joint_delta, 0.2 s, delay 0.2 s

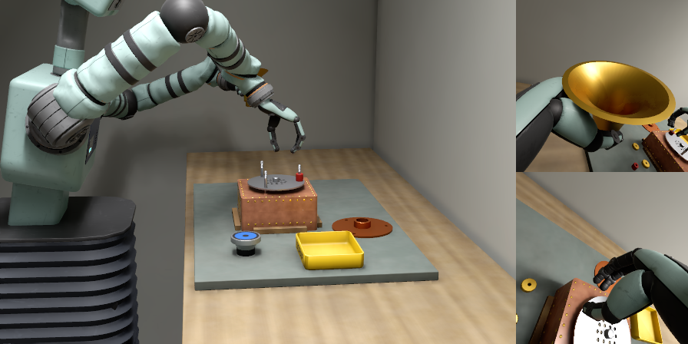R joints 138 40 -115 101 -115 78 -95, 549 -48 1005, 0 0 -100, 94 -34 0, 27, tips 12 20 104, 20 59 105, 5 59 105. L joints 17 75 13 106 140 -56 50, 498 303 1078, 0 -95 -31, -100 0 0, 28, tips 14 -18 104, 19 -58 105, 5 -59 105. Torso joints 186. Base. Camera 349 -1661 1363, 8 97 -25, 100 -9 -1

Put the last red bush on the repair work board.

R495596465528484466450501t500500500i500501500 L500500501499501498500485t501487497i499506498m500507498
